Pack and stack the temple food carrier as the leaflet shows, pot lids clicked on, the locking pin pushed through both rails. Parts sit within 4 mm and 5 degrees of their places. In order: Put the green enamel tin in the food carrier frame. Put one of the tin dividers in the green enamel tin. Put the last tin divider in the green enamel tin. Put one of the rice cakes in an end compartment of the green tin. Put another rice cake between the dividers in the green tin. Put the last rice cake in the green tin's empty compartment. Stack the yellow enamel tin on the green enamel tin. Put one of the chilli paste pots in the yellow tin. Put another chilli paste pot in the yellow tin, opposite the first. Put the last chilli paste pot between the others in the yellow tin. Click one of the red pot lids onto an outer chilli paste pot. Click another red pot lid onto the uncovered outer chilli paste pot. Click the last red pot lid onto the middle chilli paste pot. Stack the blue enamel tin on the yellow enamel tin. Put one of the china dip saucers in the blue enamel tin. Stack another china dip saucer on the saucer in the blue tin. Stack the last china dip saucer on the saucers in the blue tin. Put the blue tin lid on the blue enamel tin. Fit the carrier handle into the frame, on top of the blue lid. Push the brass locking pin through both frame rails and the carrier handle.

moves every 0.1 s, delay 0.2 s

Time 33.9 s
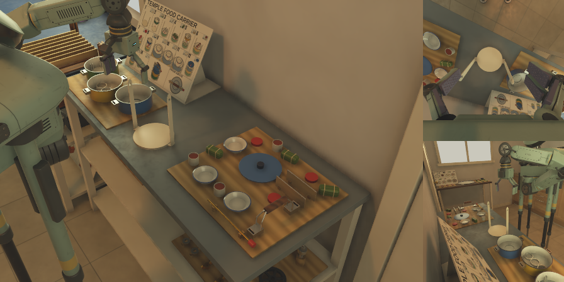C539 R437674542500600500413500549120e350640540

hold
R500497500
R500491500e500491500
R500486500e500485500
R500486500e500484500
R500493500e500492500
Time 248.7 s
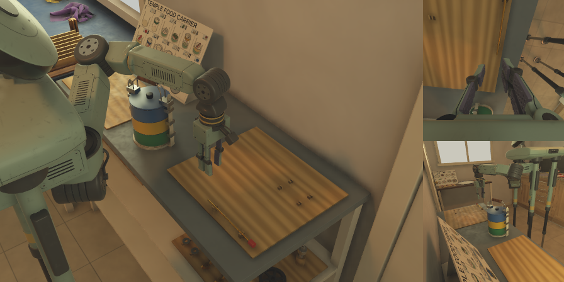C539 R504703471500600500427500431034e432648521

R527519457500503499500
R527520457500503499500
R527520459499503499497
R526519460499503499500
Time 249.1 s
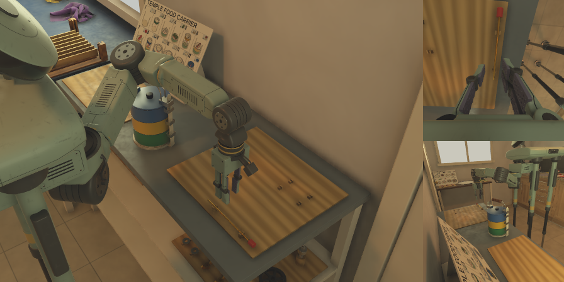C539 R515711453499600500424500435034e455649516

R525518462500503499497
R521515468500503499500
R515510478
R508505489499501500500
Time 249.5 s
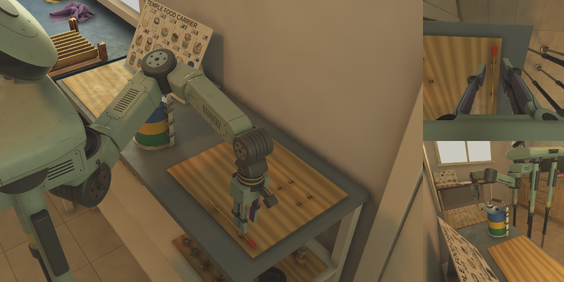C539 R526720436499600500421500439031e473651507

hold
hold
R500500500500500499500
hold
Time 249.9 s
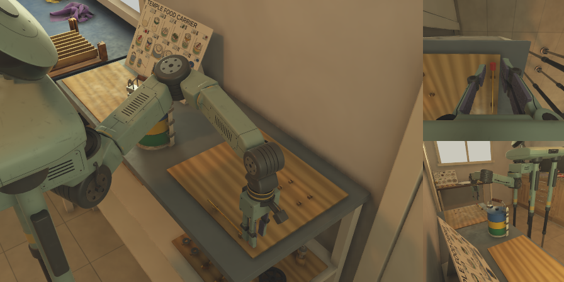C539 R529722432499600500420499440031e476652505

hold
R500508501
R501516501500501500500
R501521501
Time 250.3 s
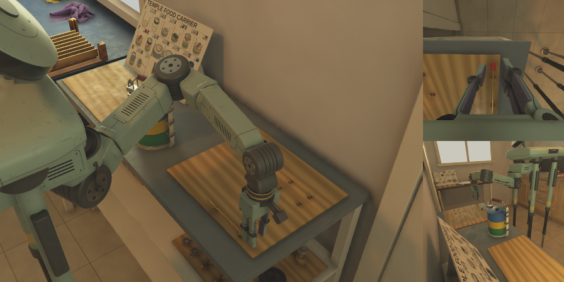C539 R529722432500600500420500440031e476652505

R500521500
R499518500
R500513500
hold
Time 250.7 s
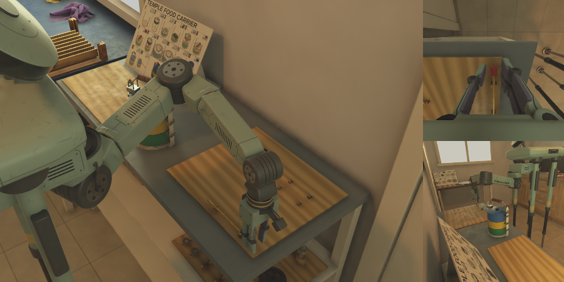C539 R529730432500600500420500441031e478656506

R500502500
hold
R500500501500500500469
hold
hold
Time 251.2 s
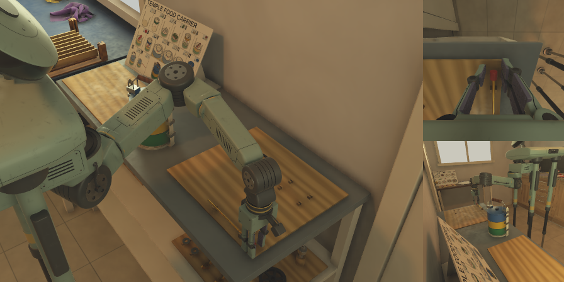C539 R529733432500600500420500441031e478657506

hold
hold
hold
hold
